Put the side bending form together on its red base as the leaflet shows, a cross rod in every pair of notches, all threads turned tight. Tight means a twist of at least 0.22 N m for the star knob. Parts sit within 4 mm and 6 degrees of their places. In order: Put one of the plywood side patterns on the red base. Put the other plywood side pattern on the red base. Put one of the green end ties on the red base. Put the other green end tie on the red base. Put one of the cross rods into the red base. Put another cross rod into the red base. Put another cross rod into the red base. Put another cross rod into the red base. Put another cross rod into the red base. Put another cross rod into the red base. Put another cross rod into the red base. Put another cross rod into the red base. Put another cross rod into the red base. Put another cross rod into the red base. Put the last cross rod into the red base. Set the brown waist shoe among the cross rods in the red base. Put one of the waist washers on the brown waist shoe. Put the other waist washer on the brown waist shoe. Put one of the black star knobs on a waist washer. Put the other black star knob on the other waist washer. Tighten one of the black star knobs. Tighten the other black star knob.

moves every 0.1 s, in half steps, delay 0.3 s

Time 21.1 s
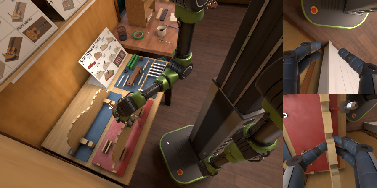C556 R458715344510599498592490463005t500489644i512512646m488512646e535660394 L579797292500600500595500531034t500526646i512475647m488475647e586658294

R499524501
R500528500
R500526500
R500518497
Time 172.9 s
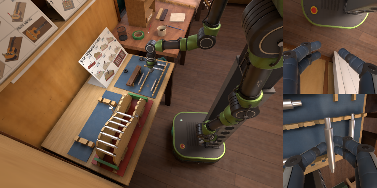C556 R499741468514592535536462585009t500487644i512514646m488514646e579660447 L585797336500600500600500491034t500526646i512475647m488475647e592658334

R440452371484500506500
R439452370484500506500
R439452370484500506500
R437452371484500506500
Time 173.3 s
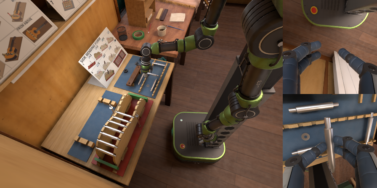C556 R488733447511595528537470588009t500487644i512514646m488514646e574660447 L585797336500600500600500491034t500526646i512475647m488475647e592658334

R438452372484500506500
R441452372484498506500
R440450371484498506500
R440450371484498506500
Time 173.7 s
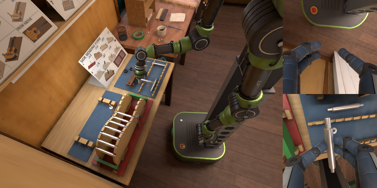C556 R478726427508598520537478590009t500487644i512514646m488514646e565658444 L585797336500600500600500491034t500526646i512475647m488475647e592658334

R438450372484500506500
R438452372484500506500
R438454372484500506500
R441466372484500506500
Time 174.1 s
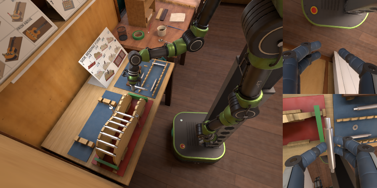C556 R468718406505599513537487592009t500487644i512514646m488514646e555655439 L585797336500600500600500491034t500526646i512475647m488475647e592658334

R443486374484498506500
R452504393486498505500
R463514420
R477514451493500504500
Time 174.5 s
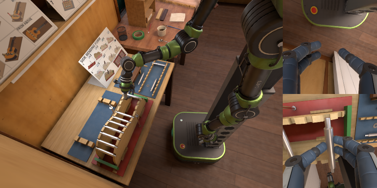C556 R460713388502600506537494593009t500487644i512514646m488514646e547652433 L585797336500600500600500491034t500526646i512475647m488475647e592658334

hold
hold
hold
Ri500482492m500481491
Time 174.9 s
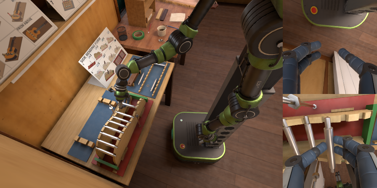C556 R453715375500600500537500593009t500487644i512514646m488514646e538645426 L585797335500600500600500491034t500526646i512475647m488475647e592658334

hold
hold
hold
hold
